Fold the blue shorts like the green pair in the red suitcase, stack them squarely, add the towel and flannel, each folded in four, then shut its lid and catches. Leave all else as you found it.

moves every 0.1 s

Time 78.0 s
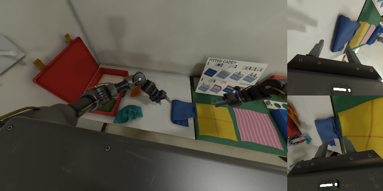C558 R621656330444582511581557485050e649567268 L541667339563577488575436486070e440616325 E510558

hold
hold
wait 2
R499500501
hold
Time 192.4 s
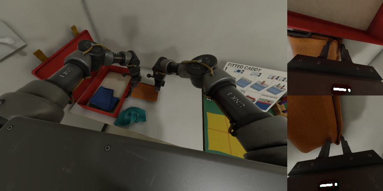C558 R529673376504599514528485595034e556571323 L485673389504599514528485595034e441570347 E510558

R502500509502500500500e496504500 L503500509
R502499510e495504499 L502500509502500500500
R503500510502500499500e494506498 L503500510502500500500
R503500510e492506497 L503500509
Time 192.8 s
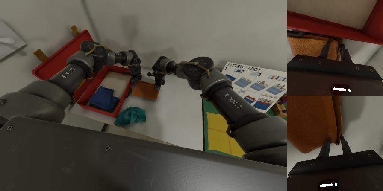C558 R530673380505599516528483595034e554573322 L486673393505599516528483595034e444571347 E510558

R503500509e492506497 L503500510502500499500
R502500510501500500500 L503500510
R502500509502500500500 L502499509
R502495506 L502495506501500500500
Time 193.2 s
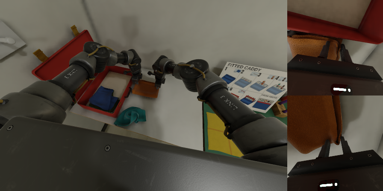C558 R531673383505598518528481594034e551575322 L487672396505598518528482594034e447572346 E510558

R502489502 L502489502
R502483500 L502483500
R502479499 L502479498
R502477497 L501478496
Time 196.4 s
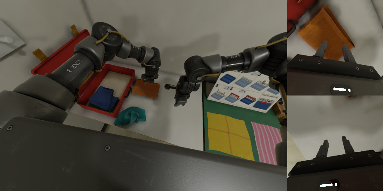C558 R551644328503600509516490598044e603548316 L510655380497595530595494530050e463555345 E510558

R497496476498497500500 L516504493503517507500e517507494
R496497476498497500500 L517504493503516507500e516507493
R494497476498497500500 L516505492502516507500e517508493
R492496477498497500500 L516505493502516507500e516511493
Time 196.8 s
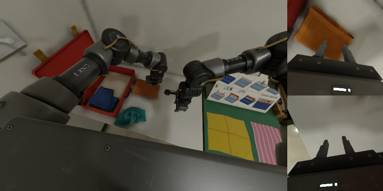C558 R550643318502600507511493599044e602548317 L517658377495594534600503507050e470558342 E510558

R490497477498497500500 L515508493502516508500e515515492
R486496478498496500500e481490507 L515511493503516508500e517517491
R483496479498496500500e475486508 L516513494503516508500e518519489
R480496480498496500500e472489509 L515515493502516509500e520520487
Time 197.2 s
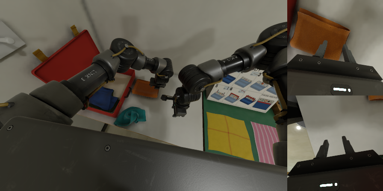C558 R545642311502600505507495600044e595544319 L522662375493592539598513487050e477565338 E510558

R480496483498496500500 L513515494502514508500e518518487
R484497487 L510512496502510506500e512514490
R490498492 L506507498501506503500
R495499496500499501500 L503503499
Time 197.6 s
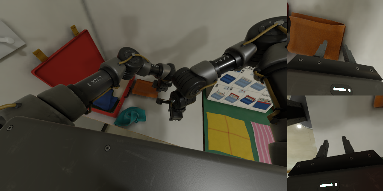C558 R538640305502600504503496600044e587543322 L527666373491590542593522472050e483571334 E510558

hold
R500500500
hold
hold
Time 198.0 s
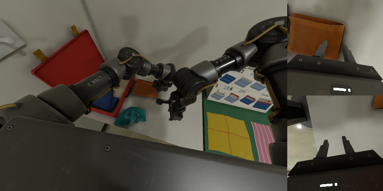C558 R538640305501600504502496600044e587543322 L527667373491590542594522472050e483571334 E510558

L500503500
L500506500e500509498
L500511500e499514497
L500513501e500515496
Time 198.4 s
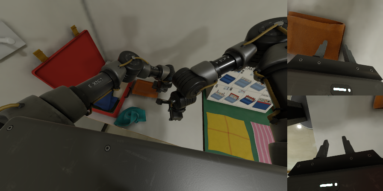C558 R538641305501600504502496600044e587543322 L527670373491590542594522472050e483574333 E510558

L500514501e500515496
L500513501e500514496
L500511501e501512496
L500508500e500509497
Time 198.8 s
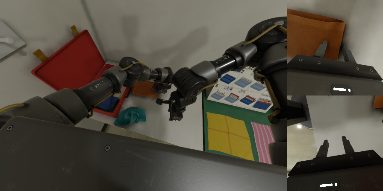C558 R538640305501600504502496600044e587543322 L527675373491590542594522472050e483579331 E510558

L500504500
hold
hold
L499501500500500500494
L498501501500500500488
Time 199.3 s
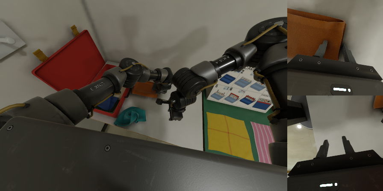C558 R538641305501600504502496600044e587543322 L527675373491590542594522472050e483580331 E510558

L497502501
L497502501500500501487
L498501500
L498501500500500500492
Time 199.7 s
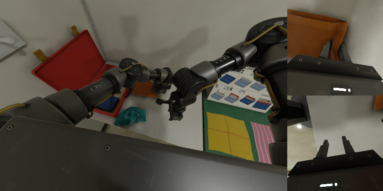C558 R538641305501600504502496600044e587543322 L526675374490590542593523472026e483581331 E510558

L497502501
L497502500499500499493
L497502501
L497503500499500500493
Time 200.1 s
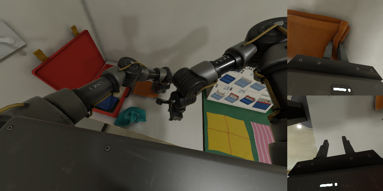C558 R538641305501600504502496600044e587543322 L525675374491590542593522472019e481580332 E510558

L497503501500500500500
L497504500500500500493
L496504501
L497505500499500500494
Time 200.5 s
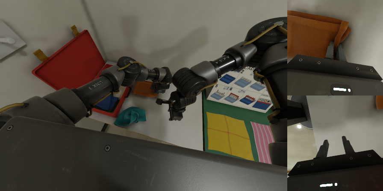C558 R538641305501600504502496600044e587543322 L524675375490590543593523473010e481580333 E510558

L497505500499500500495
L497506500499500500495
L497506500499500500495
L497506500499500500495
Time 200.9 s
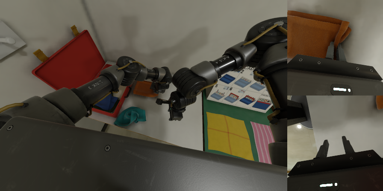C558 R538641305501600504502496600044e587543322 L524675375491590543593523473010e480580334 E510558

hold
hold
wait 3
L496500500
L494493501499500501500
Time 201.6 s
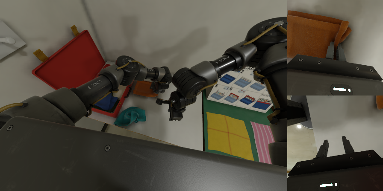C558 R538641305501600504502496600044e587543322 L523674375491590542593523472010e479579334 E510558

L493484502
L493476502500500502500
L493472501
L494473501501500502500
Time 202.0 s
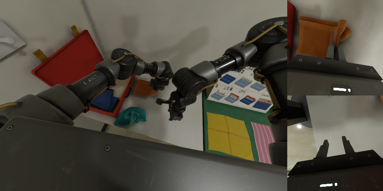C558 R538640305501600504502496600044e587543322 L521666375489590542593524472009e476573337 E510558

L495479502
L497485501500500502500
L498492501
hold
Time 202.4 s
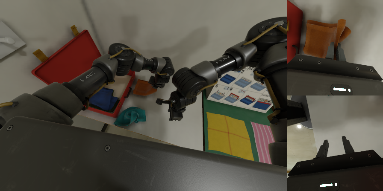C558 R538641305501600504502496600044e587543322 L519659376488590542593526473009e475569338 E510558

hold
L497492500
L494484501500500501500
L490475503500500502500e494476506
L487470504500500503500e498466505
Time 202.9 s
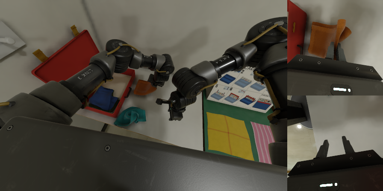C558 R538641305501600504502496600044e587543322 L517654376487590543592527473009e473564340 E510558

L486467504500500503500e499460504
L486466504500500503500e498459502
L485467504500500504500e495464501
L484467504e495467501
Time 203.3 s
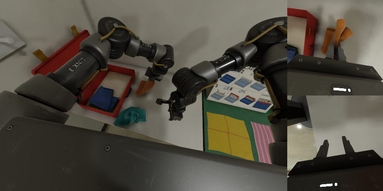C558 R538640305501600504502496600044e587543322 L511640378484589543591530472009e472548342 E510558

L483468504500499503500e495466499
L484467505500499503500e492468499
L484468505500500504500e493469497
L484468506e494468496
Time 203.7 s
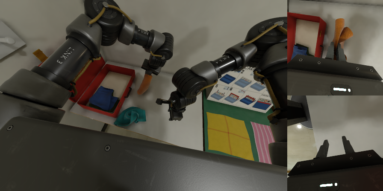C558 R538641305501600504502496600044e587543322 L505627380480588543590534473009e468535341 E510558

L483469506500500503500e492470496
L483469506500499503500e492470494
L482468506500499503500e493468492
L483469506500500503500
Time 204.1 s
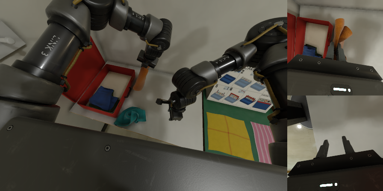C558 R538641305501600504502496600044e587543322 L498615382477587543589537474009e465522339 E510558

L486475505500500503500
L490483504
L495491502
L498496501501500501500
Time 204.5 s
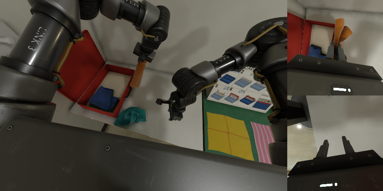C558 R538641305501600504502496600044e587543322 L494607384475587543589538474009e462517338 E510558

hold
hold
hold
hold
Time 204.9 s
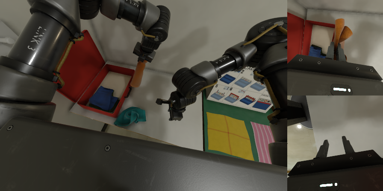C558 R538641305501600504502496600044e587543322 L494607384475586543588539474009e462517338 E510558

hold
hold
hold
hold
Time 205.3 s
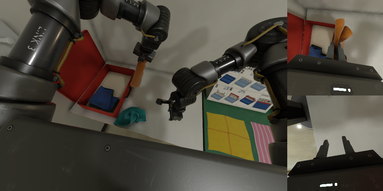C558 R538641305501600504502496600044e587543322 L494607384475586543588539474009e462517338 E510558

hold
hold
hold
hold
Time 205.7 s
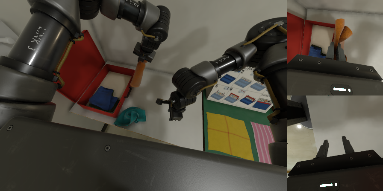C558 R538641305501600504502496600044e587543322 L494607384475586543588539474009e462517338 E510558

hold
hold
hold
hold
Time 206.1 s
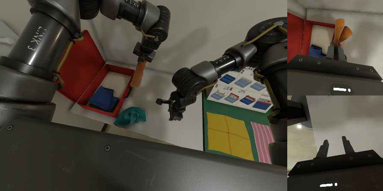C558 R538641305501600504502496600044e587543322 L494607384475586543588539474009e462517338 E510558

hold
L493496502500500502500
L485491504
L476487507501500503500
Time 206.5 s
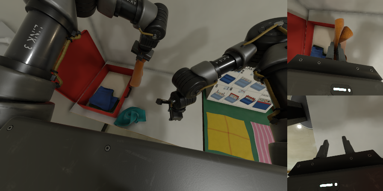C558 R538641305501600504502496600044e587543322 L491605385474586543588540474009e460516338 E510558

L470485509501500503500
L466486511501500504500
L466489510501500504500
L466494510501500504500
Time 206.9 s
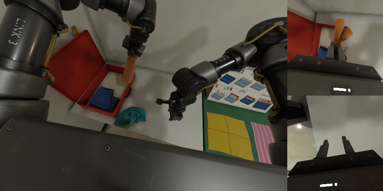C558 R538641305501600504502496600044e587543322 L477600390470584545586544474009e451512338 E510558

L466496510501500504500e479495500
L465499510501500504500e479497501
L465500510501500503500e478498501
L464501511501500503500e477499501
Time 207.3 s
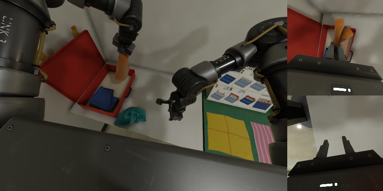C558 R538641305501600504502496600044e587543322 L462600394467583545584548475009e442511339 E510558

L464501511501500503500
L464501510501500503500
L465501510501500503500
L465501510501500504500
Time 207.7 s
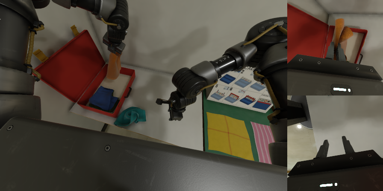C558 R538641305501600504502496600044e587543322 L450600398464581546583551475009e432511339 E510558

L466502510501500503500
L466505510501500503500
L465508510e473513502
L465513510501500502500e472517503
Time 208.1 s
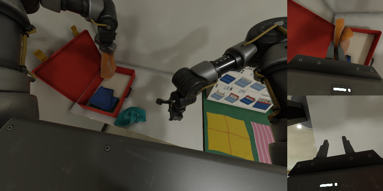C558 R538641305501600504502496600044e587543322 L434603403461579547581554476009e422514340 E510558

L466517509501500502500e473520503
L471520508501500503500e477524504
L478522506e484523504
L485527504501500502500e488523504
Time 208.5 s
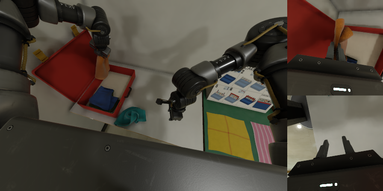C558 R538640305501600504502496600044e587543322 L423611406460578547580556476009e413523341 E510558

L490530503e490527505
L495527501
L497521500
L499510500
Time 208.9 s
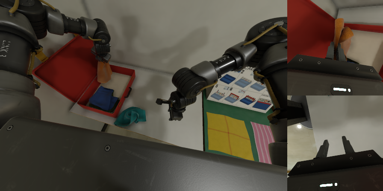C558 R538641305501600504502496600044e587543321 L421622406459578548579556476009e411532343 E510558

hold
hold
hold
L500500500
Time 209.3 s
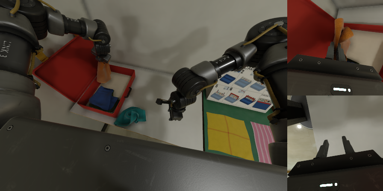C558 R538641305501600504502496600044e587543322 L421622407459578548579556476009e410533343 E510558

hold
hold
hold
hold
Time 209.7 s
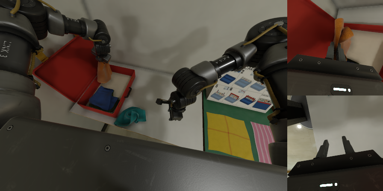C558 R538641305501600504502496600044e587543322 L421622407459578548579556476009e410533343 E510558

hold
hold
hold
hold
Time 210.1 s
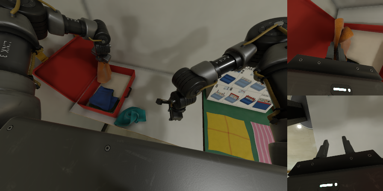C558 R538641305501600504502496600044e587543322 L421622407459578548579556476009e410533343 E510558

hold
hold
hold
hold
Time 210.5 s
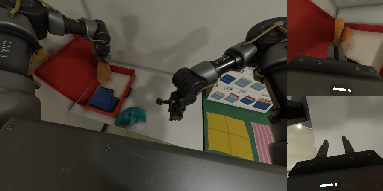C558 R538641305501600504502496600044e587543322 L421622407459578548579556476009e410533343 E510558

hold
hold
L492500503500500502500
L483500506501500503500e490506498
L478502507502500504500e486512498
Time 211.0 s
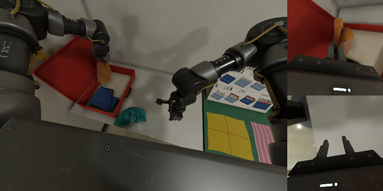C558 R538641305501600504502496600044e587543322 L418622408458577548578558476009e409534343 E510558

L479505506502500505500e491511499
L489511503e500511502
L500517500500500501500e502514503
L510520497499500499500e502518503
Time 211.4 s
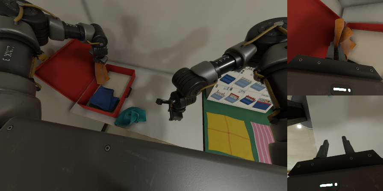C558 R538641305501600504502496600044e587543322 L413626409455575549576561477009e407539343 E510558

L515520496499499497500e502518502
L518518495499499496500e506516504
L521516494498499496500
L523515493498500496500
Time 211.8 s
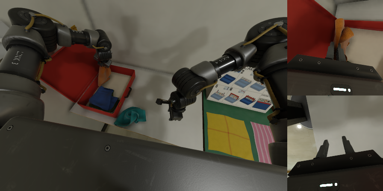C558 R538641305501600504502496600044e587543322 L420634407459578547579556477009e409545345 E510558

L525515492498500495500
L523515493497500494500
L522515493497499494500
L522516493497499493500
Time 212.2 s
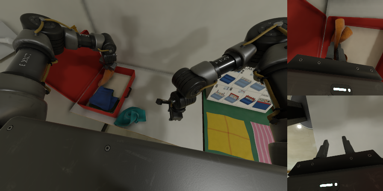C558 R538641305501600504502496600044e587543322 L428640405464582544583550475009e412549346 E510558

L522516494498500493500
L521516494497500493500
L521517494497500493500
L521517494497499493500
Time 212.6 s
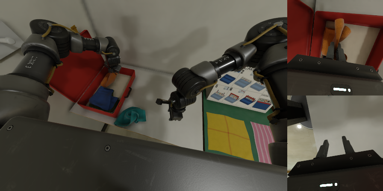C558 R538641305501600504502496600044e587543322 L437646402471586541587542474009e415553346 E510558

L520519493497499494500
L520518494496500494500
L519519494496500493500
L519519495496499493500
